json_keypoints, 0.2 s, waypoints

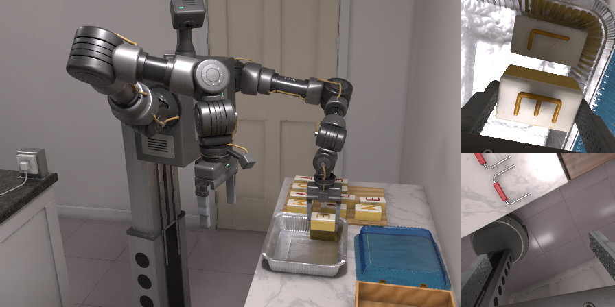R 412 -480 420, 0 0 -100, 0 -100 0, 110. L 463 141 110, 0 0 -100, 97 24 0, 81. Base. Camera 910 -1368 932, -43 83 -35, 89 45 -3
{"right": {"points": [412.3, -479.9, 539.7, 412.3, -414.9, 419.7, 412.3, -544.9, 419.7]}, "left": {"points": [463.5, 140.7, 229.8, 512.1, 153.0, 109.8, 414.5, 128.7, 109.9]}, "base": [0.0, 0.0, 0.000]}

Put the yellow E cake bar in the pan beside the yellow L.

{"right": {"points": [412.2, -480.3, 539.0, 412.2, -415.3, 419.1, 412.2, -545.3, 419.0]}, "left": {"points": [464.2, 140.3, 198.5, 512.5, 152.4, 78.5, 415.7, 128.3, 78.6]}}
